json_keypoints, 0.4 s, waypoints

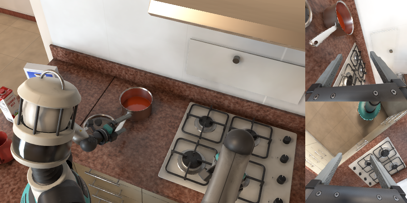R 444 -179 502, 0 0 -100, 0 100 0, 80. L 332 372 202, 83 43 -35, 37 5 93, 80. Camera 103 -467 1324, 26 61 -75, 92 -39 1
{"right": {"points": [444.0, -179.1, 622.4, 444.1, -229.1, 502.4, 444.1, -129.1, 502.4]}, "left": {"points": [232.7, 320.1, 243.8, 350.6, 374.7, 248.0, 313.8, 369.6, 155.2]}}

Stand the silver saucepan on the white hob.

{"right": {"points": [444.1, -179.3, 622.2, 444.1, -229.2, 502.2, 444.1, -129.2, 502.2]}, "left": {"points": [181.0, 313.4, 216.1, 273.2, 404.6, 224.7, 249.1, 383.1, 130.0]}}
